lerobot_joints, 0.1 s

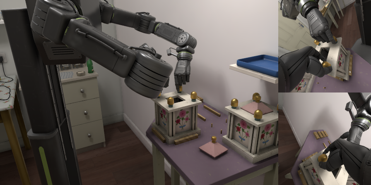R joints 63 26 -97 125 30 -65 55, 348 54 175, -1 -1 -100, 61 79 -1, 11, tips 10 23 104, 14 58 105, 5 36 59, -8 34 52, -18 33 47. L joints 67 45 -88 98 105 -59 -64, 440 102 175, 0 1 -100, 29 96 1, 9, tips 19 -26 104, 13 -58 105, 5 -37 56, -8 -33 51, -18 -33 46. Torso joints 849. Base. Camera 352 -878 555, -8 92 -37, 100 6 -6
{"right_j1.pos": 63.2, "right_j2.pos": 26.2, "right_j3.pos": -97.3, "right_j4.pos": 124.7, "right_j5.pos": 30.4, "right_j6.pos": -65.4, "right_j7.pos": 54.8, "right_grip.pos": 14, "right_thumb_x.pos": 10.3, "right_thumb_y.pos": 23.1, "right_thumb_z.pos": 103.7, "right_index_x.pos": 13.6, "right_index_y.pos": 57.9, "right_index_z.pos": 105.0, "right_middle_x.pos": 5.4, "right_middle_y.pos": 36.1, "right_middle_z.pos": 58.6, "right_ring_x.pos": -7.8, "right_ring_y.pos": 33.8, "right_ring_z.pos": 52.1, "right_little_x.pos": -17.5, "right_little_y.pos": 33.1, "right_little_z.pos": 47.1, "left_j1.pos": 67.3, "left_j2.pos": 44.7, "left_j3.pos": -87.6, "left_j4.pos": 98.2, "left_j5.pos": 104.7, "left_j6.pos": -59.1, "left_j7.pos": -64.2, "left_grip.pos": 11, "left_thumb_x.pos": 18.9, "left_thumb_y.pos": -26.1, "left_thumb_z.pos": 103.6, "left_index_x.pos": 12.6, "left_index_y.pos": -58.4, "left_index_z.pos": 104.9, "left_middle_x.pos": 5.4, "left_middle_y.pos": -36.6, "left_middle_z.pos": 56.2, "left_ring_x.pos": -8.0, "left_ring_y.pos": -33.4, "left_ring_z.pos": 50.7, "left_little_x.pos": -17.7, "left_little_y.pos": -33.4, "left_little_z.pos": 46.1, "t1.pos": 849.2, "forward.pos": 0.0, "left.pos": 0.0, "turn_left.pos": 0.0}

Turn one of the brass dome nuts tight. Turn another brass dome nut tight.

{"right_j1.pos": 75.2, "right_j2.pos": 27.2, "right_j3.pos": -105.4, "right_j4.pos": 118.2, "right_j5.pos": 56.1, "right_j6.pos": -42.5, "right_j7.pos": 18.8, "right_grip.pos": 14, "right_thumb_x.pos": 10.6, "right_thumb_y.pos": 22.9, "right_thumb_z.pos": 103.7, "right_index_x.pos": 13.7, "right_index_y.pos": 57.8, "right_index_z.pos": 104.9, "right_middle_x.pos": 5.4, "right_middle_y.pos": 36.5, "right_middle_z.pos": 58.1, "right_ring_x.pos": -7.8, "right_ring_y.pos": 33.8, "right_ring_z.pos": 52.1, "right_little_x.pos": -17.3, "right_little_y.pos": 33.2, "right_little_z.pos": 47.3, "left_j1.pos": 66.9, "left_j2.pos": 51.3, "left_j3.pos": -90.5, "left_j4.pos": 110.1, "left_j5.pos": 83.2, "left_j6.pos": -43.2, "left_j7.pos": -22.8, "left_grip.pos": 12, "left_thumb_x.pos": 16.2, "left_thumb_y.pos": -25.4, "left_thumb_z.pos": 103.5, "left_index_x.pos": 12.6, "left_index_y.pos": -59.9, "left_index_z.pos": 104.9, "left_middle_x.pos": 5.4, "left_middle_y.pos": -36.5, "left_middle_z.pos": 56.3, "left_ring_x.pos": -8.1, "left_ring_y.pos": -33.4, "left_ring_z.pos": 50.8, "left_little_x.pos": -17.4, "left_little_y.pos": -33.4, "left_little_z.pos": 46.3, "t1.pos": 849.4, "forward.pos": 0.1, "left.pos": 0.0, "turn_left.pos": 0.0}
